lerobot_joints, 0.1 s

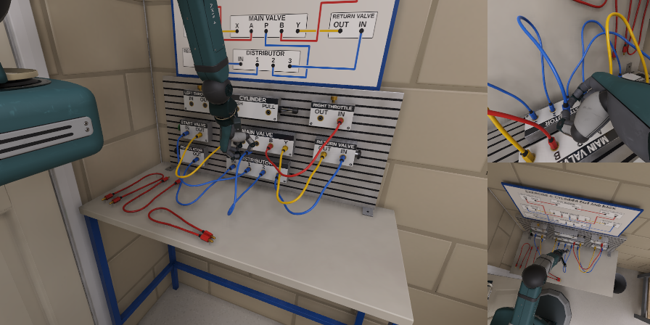R joints 1 55 106 -9 -124, 628 -51 170, 66 -52 -54, -9 67 -74, 3, tips 19 33 108, 19 57 108, 6 46 62. Torso joints 787. Camera -59 -391 466, 81 43 -39, 47 -88 2
{"j1.pos": 1.5, "j2.pos": 54.9, "j3.pos": 105.6, "j4.pos": -8.8, "j5.pos": -123.8, "grip.pos": 3, "thumb_x.pos": 18.7, "thumb_y.pos": 33.4, "thumb_z.pos": 107.6, "index_x.pos": 18.6, "index_y.pos": 56.6, "index_z.pos": 108.1, "middle_x.pos": 6.1, "middle_y.pos": 45.7, "middle_z.pos": 62.2, "t1.pos": 787.5}

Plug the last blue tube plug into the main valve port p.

{"j1.pos": 1.0, "j2.pos": 56.9, "j3.pos": 98.8, "j4.pos": -3.7, "j5.pos": -124.1, "grip.pos": 0, "thumb_x.pos": 21.3, "thumb_y.pos": 56.4, "thumb_z.pos": 92.5, "index_x.pos": 22.7, "index_y.pos": 37.6, "index_z.pos": 94.2, "middle_x.pos": 6.1, "middle_y.pos": 45.6, "middle_z.pos": 62.3, "t1.pos": 787.4}
